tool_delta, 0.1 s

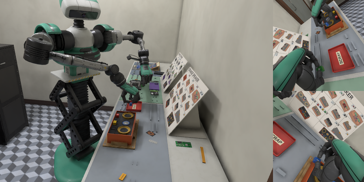R -6 444 912, 0 100 1, 100 0 7, 3, tips 18 34 106, 19 58 108, 7 45 62, -10 43 56, -22 42 51. L 66 416 1143, 0 100 0, -20 0 98, 3, tips 18 -33 106, 19 -58 108, 7 -45 63, -10 -42 56, -22 -42 51. Base. Camera 1347, 2 37 93, 100 -5 0

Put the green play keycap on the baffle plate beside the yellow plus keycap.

R501500499500500500497t500504497i501495497m500500500r500500500l500500500 L500501500500500500497t500496498i501504498m500500501r500500500l500500500 B509479449
